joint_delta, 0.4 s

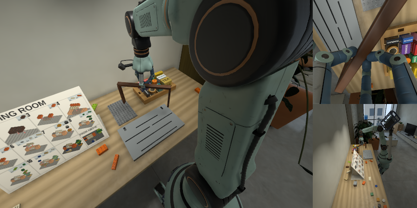R joints 8 4 94 1 74 36, 428 -53 1177, 0 0 -100, 72 -69 -1, 14, tips 0 -24 146, 8 8 142, -6 8 142. Torso joints 281. Base. Head -36 49. Camera 35 164 1529, 53 -39 -75, -59 -80 0

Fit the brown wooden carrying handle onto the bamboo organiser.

R536546385502572775486t500527485i501482495m499481495 E500500
